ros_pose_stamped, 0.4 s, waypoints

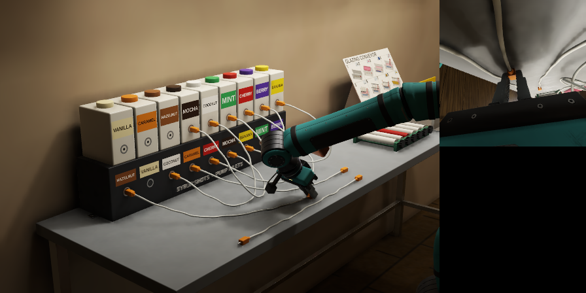R 472 -47 19, -23 -62 -75, 94 -35 0, 14. Camera -175 1550 700, 49 -82 -30, -86 -51 -2
pose: {position: {x: 0.4720, y: -0.0473, z: 0.0189}, orientation: {x: 0.769, y: 0.534, z: -0.287, w: 0.201}}
gripper: {position: 0.0143}

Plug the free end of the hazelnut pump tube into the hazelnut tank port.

pose: {position: {x: 0.4750, y: -0.0414, z: 0.0379}, orientation: {x: 0.767, y: 0.538, z: -0.287, w: 0.202}}
gripper: {position: 0.0000}
